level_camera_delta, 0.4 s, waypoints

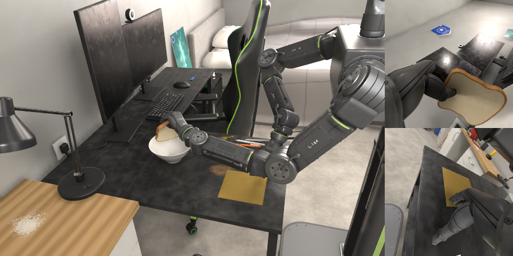R 255 754 897, 8 100 2, -80 7 -59, 81, tips 13 -10 103, 18 89 104, 4 90 106, -11 90 102, -24 88 86. L -138 583 1015, -66 45 60, 13 86 -50, 9, tips 12 -27 104, 18 -49 105, 3 -49 105, -11 -44 102, -23 -46 92. Camera 772, -4 52 85, 100 7 0

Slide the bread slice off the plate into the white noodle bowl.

R501506501501500497500t500500500m501501501 L492502516499499501499t500499500i500500500m500499500r500500500l500500500
